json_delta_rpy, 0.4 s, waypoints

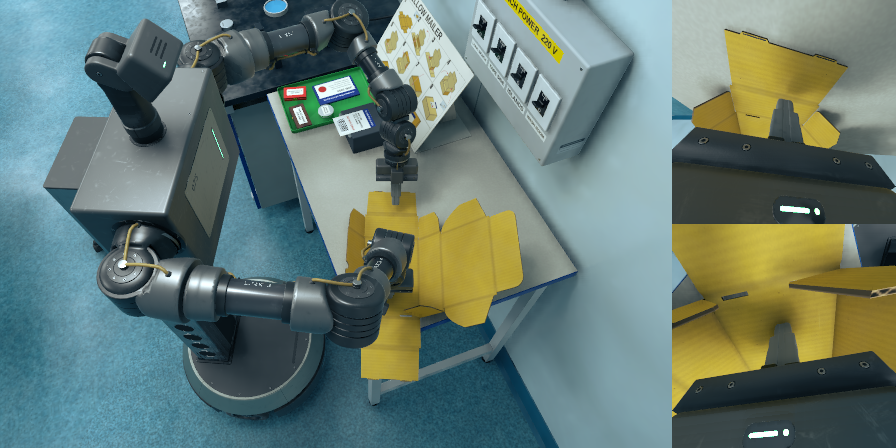R 508 -67 895, 0 7 -100, -100 -5 0, 0. L 518 205 924, 3 -42 -91, 100 6 0, 0. Base. Camera 485 -594 2121, -9 51 -86, 99 9 -5

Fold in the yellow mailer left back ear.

{"right": {"position": {"x": 3.0, "y": 0.1, "z": -15.8}, "rotation": {"roll": 0.7, "pitch": 0.1, "yaw": 0.0}}, "left": {"position": {"x": 83.8, "y": 2.6, "z": 6.7}, "rotation": {"roll": -5.1, "pitch": -0.2, "yaw": -0.7}}, "base": {"forward": -0.1, "left": 0.0, "turn_left": 0.0}}
